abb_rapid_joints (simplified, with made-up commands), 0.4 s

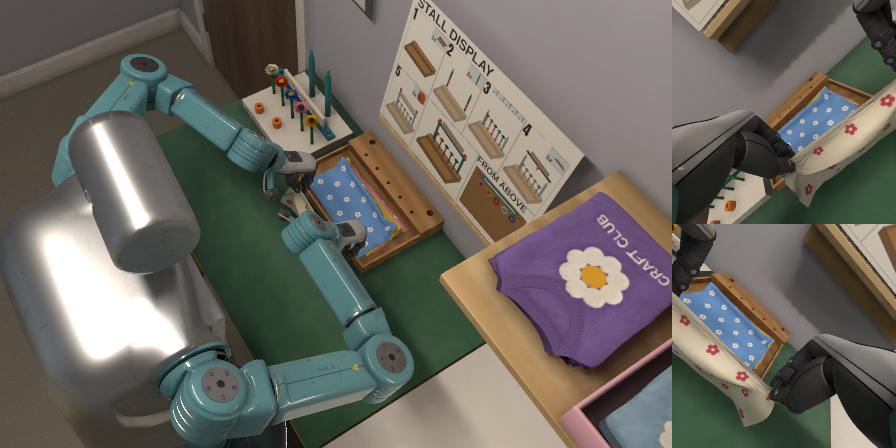R joints 69 16 -84 109 27 -96 87, 455 -2 142, 0 0 -100, 100 0 0, 0, tips 14 34 123, 21 45 124, 5 44 124. L joints 66 53 -80 126 31 -78 76, 456 192 140, -1 0 -100, -100 0 1, 0, tips 12 -41 125, 22 -49 125, 4 -51 126. Torso joints 315. Base. Camera 64 -550 1399, 28 42 -86, 85 -53 2
T_ROB_R: MoveAbsJ [69.0,15.6,-84.0,109.2,26.8,-96.1,86.5], v10, fine, tool0;
T_ROB_R: g_MoveTo 0.0;
T_ROB_R: Set_thumb [14.0,33.8,123.4];
T_ROB_R: Set_index [21.3,44.8,123.7];
T_ROB_R: Set_middle [4.9,44.0,123.7];
T_ROB_L: MoveAbsJ [66.5,52.9,-80.4,126.0,31.4,-77.9,76.1], v10, fine, tool0;
T_ROB_L: g_MoveTo 0.0;
T_ROB_L: Set_thumb [12.5,-41.2,124.7];
T_ROB_L: Set_index [21.6,-49.4,125.3];
T_ROB_L: Set_middle [4.3,-50.6,125.9];
Set_torso [314.8];
Set_base [0.0,0.0,0.0];

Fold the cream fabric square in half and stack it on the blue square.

T_ROB_R: MoveAbsJ [68.9,10.7,-84.0,103.8,26.1,-95.5,86.1], v80, fine, tool0;
T_ROB_R: Set_thumb [19.4,67.2,107.5];
T_ROB_R: Set_index [18.2,25.1,112.2];
T_ROB_R: Set_middle [5.1,34.5,117.8];
T_ROB_L: MoveAbsJ [65.7,57.3,-79.6,124.9,32.5,-73.4,73.1], v80, fine, tool0;
T_ROB_L: Set_thumb [19.5,-77.8,104.9];
T_ROB_L: Set_index [18.2,-26.0,112.5];
T_ROB_L: Set_middle [5.1,-36.7,118.3];
Set_base [-0.1,0.0,0.0];
